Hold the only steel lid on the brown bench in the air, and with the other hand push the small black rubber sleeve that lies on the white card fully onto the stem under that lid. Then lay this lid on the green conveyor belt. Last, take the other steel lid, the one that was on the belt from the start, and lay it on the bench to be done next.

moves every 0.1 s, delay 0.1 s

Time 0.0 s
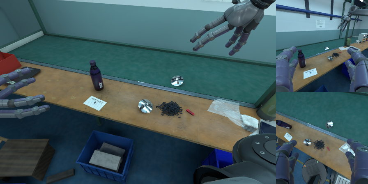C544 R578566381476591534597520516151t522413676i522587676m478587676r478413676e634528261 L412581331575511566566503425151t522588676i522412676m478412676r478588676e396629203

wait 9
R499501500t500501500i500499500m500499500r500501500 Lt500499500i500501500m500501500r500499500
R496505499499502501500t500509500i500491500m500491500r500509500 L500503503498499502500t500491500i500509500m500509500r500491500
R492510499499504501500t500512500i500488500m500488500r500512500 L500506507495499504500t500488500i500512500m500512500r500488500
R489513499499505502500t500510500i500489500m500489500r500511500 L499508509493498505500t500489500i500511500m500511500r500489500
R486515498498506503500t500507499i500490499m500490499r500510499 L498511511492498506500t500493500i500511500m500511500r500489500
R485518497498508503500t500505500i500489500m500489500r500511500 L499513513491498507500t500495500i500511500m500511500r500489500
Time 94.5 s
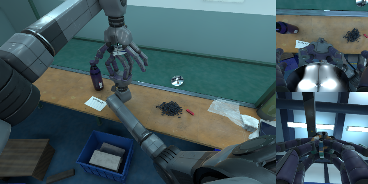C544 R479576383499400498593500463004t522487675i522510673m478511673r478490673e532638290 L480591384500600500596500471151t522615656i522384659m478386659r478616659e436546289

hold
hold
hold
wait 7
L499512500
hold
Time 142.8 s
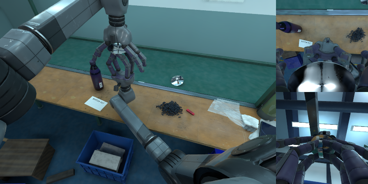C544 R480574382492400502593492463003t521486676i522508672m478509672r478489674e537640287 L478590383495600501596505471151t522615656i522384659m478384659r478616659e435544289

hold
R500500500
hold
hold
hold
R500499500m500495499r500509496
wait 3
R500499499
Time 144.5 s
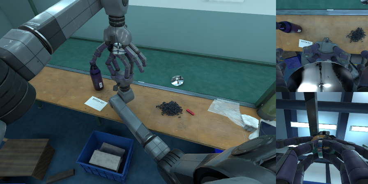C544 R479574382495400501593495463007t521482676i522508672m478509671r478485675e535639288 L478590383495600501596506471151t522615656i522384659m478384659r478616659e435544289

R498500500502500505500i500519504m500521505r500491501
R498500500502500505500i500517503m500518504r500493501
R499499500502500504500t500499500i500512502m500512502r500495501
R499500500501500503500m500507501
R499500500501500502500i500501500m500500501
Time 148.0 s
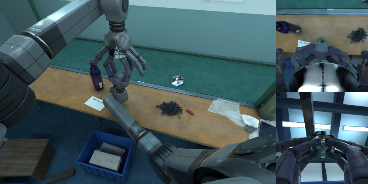C544 R479579382507400497593507463032t522475676i522526675m478526676r478474676e528636292 L478595383495600502596505471151t522615656i522384659m478384659r478616659e434547289

L497524500
Rm500499501 L497526500
Rt500499501i500501502 L497526500
L497527500
Rt500498500m500498500
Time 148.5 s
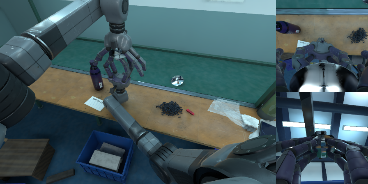C544 R479580382507400497593507463031t522475676i522526676m478526676r478474676e528636292 L479596383496600502596505471151t522615656i522384659m478384659r478616659e433547289

L497526500
Ri500501501 L497526500
Rt500498501r500501502
hold
hold
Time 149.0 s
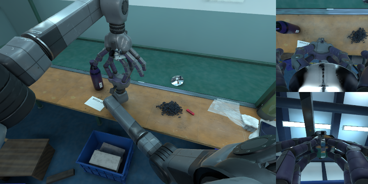C544 R479581382507400497593507463032t522475676i522526675m478526676r478474676e528636292 L479596383496600502596505471151t522615656i522384659m478384659r478616659e433548289

Rr500502502
hold
hold
Ri500501503 L496525500500499500500
L495525500499499499500
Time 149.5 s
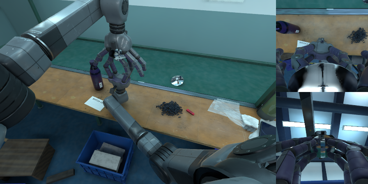C544 R479580382507400497593507463032t522474676i522525675m478526676r478474676e528636292 L478596384496600503596504471151t522615656i522384659m478384659r478616659e432548289

L495525501497500499500
Ri500502503 L496526502496500499500
Rr500503502 L498526502496499502500
Rr500504501 L499525501497499505500
L500524499499500506500
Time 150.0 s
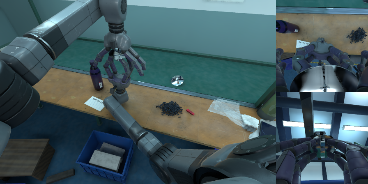C544 R479581383506400498593507463032t522474676i522525676m478526676r478474676e528636291 L478597384495600499596504472151t522615656i522384659m478384659r478616659e437547289

L499525498501500505500
L499525497503500503500
L497525496504500501500
Rm500496500 L496525497503500499500
L496525498501500497500
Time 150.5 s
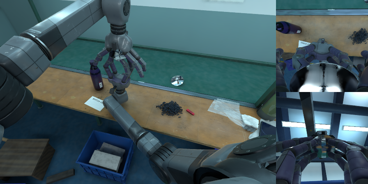C544 R479581382507400496593508463033t522475676i522527676m478528676r478475676e528636292 L478596383495600505596507472151t522615656i522384659m478384659r478616659e431548289

Rr500501502 L496525499499500497500
Ri500499502m500495500 L495526501498500497500
L495526503497500499500
L496526503496499502500
L499525502496499504500
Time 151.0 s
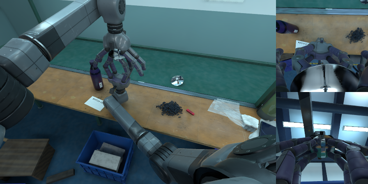C544 R478581382506400497593507463033t522473676i522526676m478526676r478474676e528636292 L478596384499600500596501471151t522615656i522384659m478384659r478616659e433548289

Rm500496499 L499525501498500505500
Rt500501500 L499525500500500505500
L499525499502500505500
L499525498504500503500
Rm500495500 L498525496504500501500
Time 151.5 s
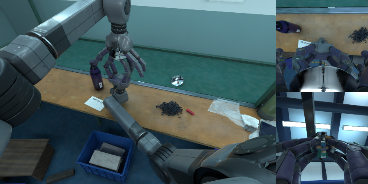C544 R479581382507400497593508463033t522474676i522527676m478527676r478475676e528636292 L479597384493600503595508471151t522615656i522384659m478384659r478616659e435547289

Ri500499502m500494500r500501502 L496525496503500499500
Ri500498502r500500502 L495525498502500497500
L496525500500500497500
Ri500498502 L495526501497500497500
Rm500495499r500500502 L496526503496499499500
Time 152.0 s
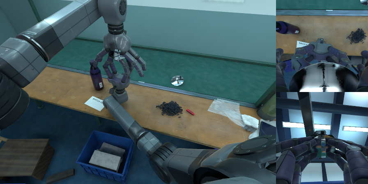C544 R478580382506400496593507463033t522473676i522526676m478525676r478474676e528636292 L478596383499600502596501471151t522615656i522384659m478384659r478616659e431548289

Ri500498502 L496526503496499502500
L500524502497500504500
Ri500504504m500504504r500500499 L502521501500500508500t500498501
Ri500505504m500506504r500501498 L503521500502500509500
Ri500506504m500507505r500500498 L503521498504500509500t499498501
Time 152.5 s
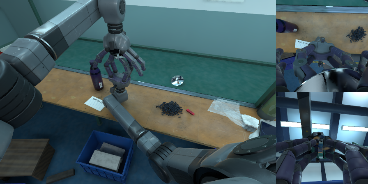C544 R480580382509400496592510463028t522474676i522522674m478519672r478475677e528636292 L478598384498600498596501471151t522616655i522384659m478384659r478616659e437548289

Ri500506504m500507505 L501522497505499508500
Ri500505504m500507505 L500522496505499506500
Ri500504504m500507505 L499522497505500503500t500498501
Rm500507505 L498522498504500502500
Rm500507505 L497522500501500502500t500498502
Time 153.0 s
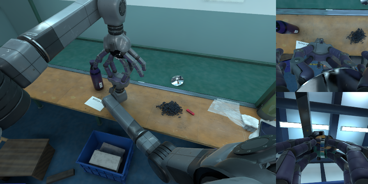C544 R479579381510401495592511463032t522474676i522526675m478523674r478475676e527635293 L478597383499600503596502471151t522615655i522384659m478384659r478616659e430549289

Rm500508505 L497522501499500503500m500499499
L498522501500500506500i500499499
Ri500506504m500511506 L499521501501500507500t501497502
Rm500512506
Rm500512506 L498521500502500506500
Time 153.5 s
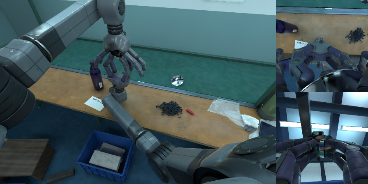C544 R479579382509401496592510463031t522474676i522525676m478522675r478475676e527635293 L478598383500600500596500471151t522615655i522385659m478385659r478616659e433549289

Rm500512505 Lt500498502m500498499
Ri500505503m500513506
Ri500505503 Li500498499
Rm500513506 Lt500498502
Rm500513505
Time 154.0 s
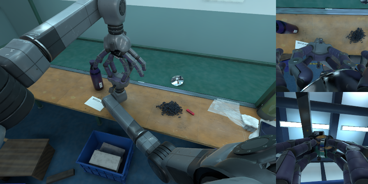C544 R479580382510401496592510463033t522474676i522526677m478524675r478475676e527635293 L479597384499600501596501471151t522615656i522383658m478383658r478616659e432549289

Ri500504502m500514505
L497519500m500501500
Rm500514505 L497517500i500501500
Rm500514505 L496514500
L496510500
Rm500514505 L496507500500499504500
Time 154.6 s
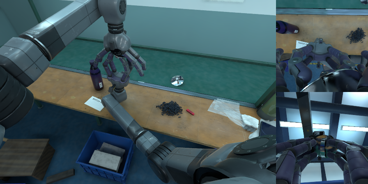C544 R479578382509401496592510463034t522474676i522527677m478525676r478475676e527635293 L478596383498600502596502471151t522615656i522385659m478385659r478616659e432548289

Ri500502501 L496505500t499497503m500498499
L496503500i500498499
Rm500515505 L496501500m500498499
Ri500501500 L497501500t500498502i500498499
L497501501t500498501
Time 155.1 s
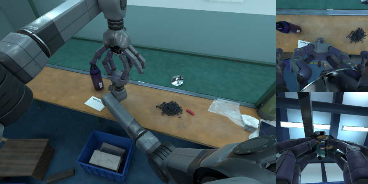C544 R478576382508400496593509463035t522474676i522528677m478526677r478475676e527636292 L478593383496600502596504471151t522614657i522383658m478383658r478616659e433546289

Ri500498499 L497502501
Rm500514503 L497502500i500501500m500501500
Ri500498499
Lt501499500m500501500
Rm500514502
Lt501500501
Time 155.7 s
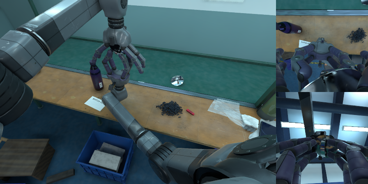C544 R478575382507400496593508464033t522474676i522526676m478526677r478475676e528636292 L478592383495600503596505471151t522614656i522385659m478386659r478616659e434545289

Lt500500501m500498499
Rm500513502 L497504500i500498499m500497498
hold
L498502500i500498499m500498499
L499500500499499499500i500499499
Rm500512503 L500498499498500497500
L501498499498500496500
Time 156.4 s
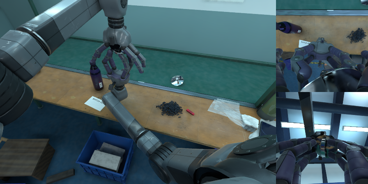C544 R478574382507400495593508464033t522474676i522526676m478531677r478475676e528636292 L478591383497600502596504471151t522615656i522384658m478382658r478616659e434545289

Rm500507502 L501500499498500495500m500501500
R501503501499500499500m500503501 L501501499498500493500i500499499
Rm500499500 L501501498497500492500m500501500
Rm500497500 L502501498497500493500
Rm500493498 L502501499498500494500
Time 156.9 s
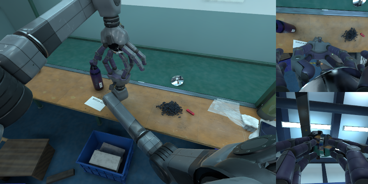C544 R479575382506400496593507463033t522474676i522526676m478535678r478475676e528636292 L479591382507600498595492471151t522614656i522384659m478385659r478616659e433547289

Rm500492498 L503500499499500494500t499499500
Rm500493498 L501500499499500496500
L500500499499500497500m500497498
Lt500500499
Lm500497498
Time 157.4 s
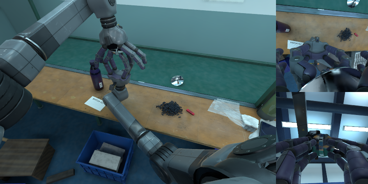C544 R479575382506400496593507463033t522474676i522526676m478526676r478475676e528636292 L480592382516599496594484471151t521613656i522384659m478385659r478616659e431549289

Lt500501500i500498499
hold
Lt501501500
Lt501500500
Li500501500
L501501499
L501503499i500501500
L501504500t500499501
L501503500
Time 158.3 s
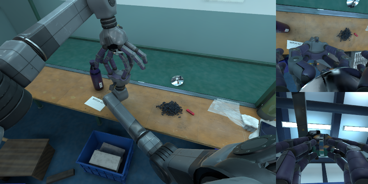C544 R479575382506400496593507463033t522474676i522526676m478526676r478475676e528636292 L480592382516599496594484471151t522615655i522385659m478383658r478616659e431549289

L501502500
Li500497499m500499500
L500501499i500497498
Lm500501500
hold
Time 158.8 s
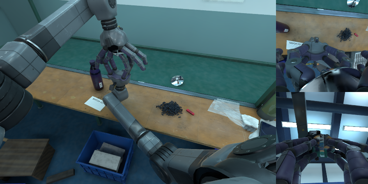C544 R479575382506400496593507463033t522474676i522526676m478526676r478475676e528636292 L481593382516599496594484471151t522614656i522383658m478382658r478616659e431550289

Lm500501500
Lt499500500
hold
Rt500505500i500495500m500496500r500503500
Rt500513500i500488500m500488500r500511500
Rt500513500i500488500r500511500 Lm500498499
Rt500506500i500494500m500490500r500510500
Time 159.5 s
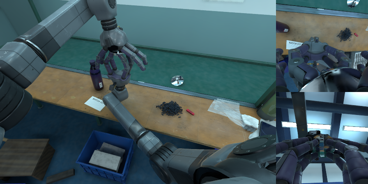C544 R479575382506400496593507463016t522483676i522519676m478519676r478481676e528636292 L481593382516599496594484471151t521615656i522384658m478385659r478616659e431550289

Rt500503500i500495500m500495500r500505500 Lt501500501i500499500
Rt500503499i500497499m500498499r500501499 Li500500499
Rt500507497i500493497m500495497r500504497 Li500501500
Rt500509496i500490495m500490496r500509496 Lt500499500
Rt500509496i500490496m500490496 Lm500501500
Rm500490496 Lt500499500
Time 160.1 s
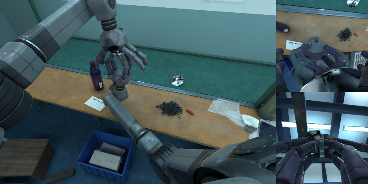C544 R479575382507400496593507463004t522488676i522512675m478513675r478488674e528636292 L481593382516599496594483471151t522615656i522386659m478383658r478616659e430550289

Rr500508497 Li500497498
Lm500499499
Li500497498
Lm500498499
L500498500
L500496500m500498498
L499495500m500499499
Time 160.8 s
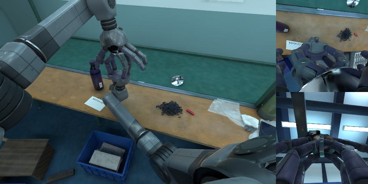C544 R479575382507400496593507463004t522488676i522511675m478513674r478488674e528636292 L481593382516599496594483471151t522614656i522384658m478384658r478616659e430550289

L499494500
L499495500
L499496500i500499500m500499499
L499496500i500501500
L499496500i500501501m500499500
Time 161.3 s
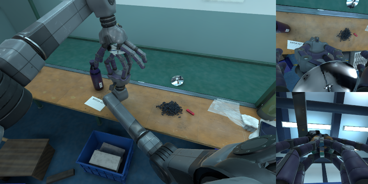C544 R479575382506400496593507463003t522489675i522511675m478512674r478488674e528636292 L480590382516599496594484471151t522614656i522383658m478385659r478616659e431548289

L499497500
L499498500
L500499500
hold
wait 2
Rt500511495i500488495m500488496r500512495 L500498500500500501500
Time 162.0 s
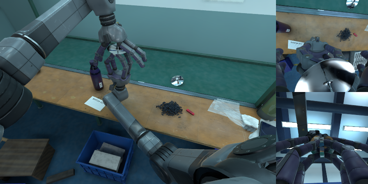C544 R479575382506400496593507463003t522489675i522511675m478512674r478488674e528636292 L480590382516599496594484471151t522614656i522384659m478383659r478616659e432548289

Ri500487494m500487495 L500497500501500503500
Rr500513494 L500497500502500505500
L499497500502500506500
L498498501503500508500
L498499501503500509500
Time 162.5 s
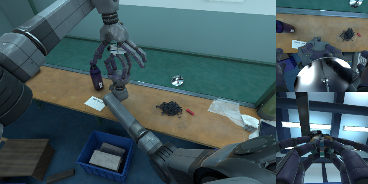C544 R479575382506400496593507463002t522490675i522511675m478512674r478489674e528636292 L479588383506600499595494471151t522614656i522384659m478383659r478616659e433545289

L498500501503500509500
L498500501503500508500
L499500501503500507500
L499501500502500505500
L500502500501500503500
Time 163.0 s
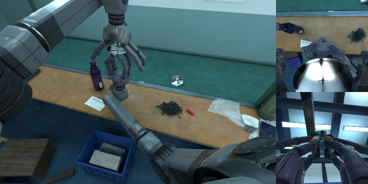C544 R479575382506400496593507463002t522490675i522511675m478512674r478489674e528636292 L478589383492600504595509471151t522614656i522384659m478383659r478616659e435543289

hold
L500501500500500501500
hold
hold
hold
L500500499500500499500
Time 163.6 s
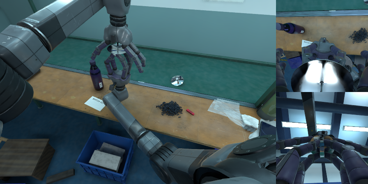C544 R479575382506400496593507463002t522490675i522511675m478512674r478489674e528636292 L477589384490599504595511471151t522614656i522384659m478383659r478616659e435543289

L500502499500500498500
L500504500499500498500
L499505500
L500506500
L500509500
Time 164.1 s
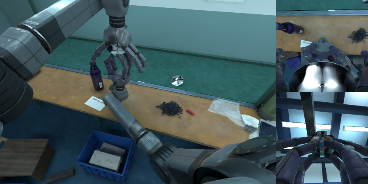C544 R479575382506400496593507463002t522490675i522511675m478512674r478489674e529636292 L478590383492600503595508471151t522614656i522384659m478383659r478616659e435544289

L499512500
Rt501511495i499486494m499487495r499513494 L498515500
Rt501512495i499485494m499487495r499514494 L497517500
Ri500484493m500485494r500515494 L497520500
R501490499i500483493m500484494r500516493 L497521501
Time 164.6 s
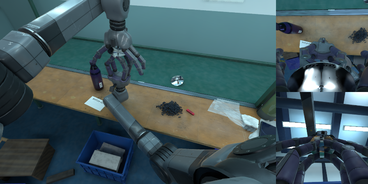C544 R479578382506400497593507463001t522490675i522511674m478511673r478489674e529636292 L478593384493600504595508471151t522614656i522384659m478383659r478616659e434545289

Rt500513494i500483492m500484493 L497521501
Ri500483492r500517492 L497520500
Ri500482492m500483493 L496519500
Rt501515493i500481491m500482492r500519491
Rt501517492i500478490m500479491r500522490 L496518500m500501500
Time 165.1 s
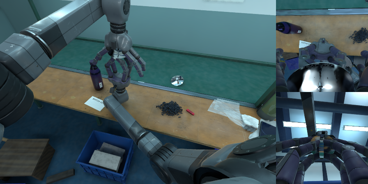C544 R478580382506400497593506463001t522490675i522510673m478510672r478489673e529636292 L478596384492600504595508471151t522614656i522384659m478383659r478616659e433546289

Ri500477489m500478490r500524489
Rt501518491i500476489m500478490
Rr500524488
hold
Rm500477490r500525488 L496516501m500500499
Ri500476488 L496513501
L497509500m500498499
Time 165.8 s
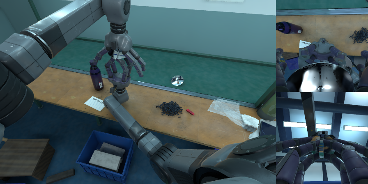C544 R478579383505400497593506463000t522490674i522509673m478509672r478489673e529636292 L478595384492600504595509471151t522614656i522384659m478387660r478616659e434546289

L497505500m500496498
L498502500m500496498
L498500500
L498498500m500501500
L498499500
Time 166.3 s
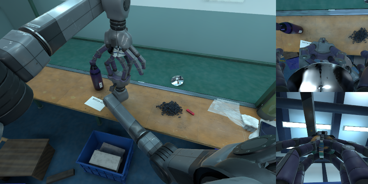C544 R479577382506400496593507463000t522490674i522509673m478509672r478489673e528636292 L478592384492600504595509471151t522614656i522384659m478382658r478616659e434545289

Ri500477489m500478490r500524488 L499500500
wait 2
Rt500517492m500479491r500523489 Lm500498499
hold
Rt500513494i500483492m500484493r500517492
Rt500505498i500494498m500495498r500506498
